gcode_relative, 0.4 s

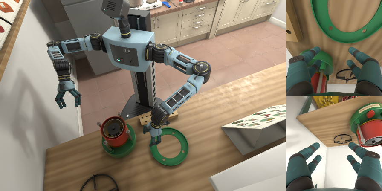R 544 -133 1007, 57 32 -75, -49 87 0, 68, tips 18 -42 131, 19 42 131, -19 42 131, -19 -42 131. L 495 322 831, 21 -19 -96, 68 73 0, 67, tips 18 42 131, 19 -41 131, -19 -42 131, -19 41 131. Base. Camera 798 486 1650, -55 -31 -78, -40 91 -9

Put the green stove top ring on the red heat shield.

T1 G91 G1 X-0.6 Y0.4 Z0.4 A0.0 B0.0 C0.0 S67.8
T2 G91 G1 X-0.5 Y0.4 Z0.2
M100 (base) -9.9 -4.0 9.3
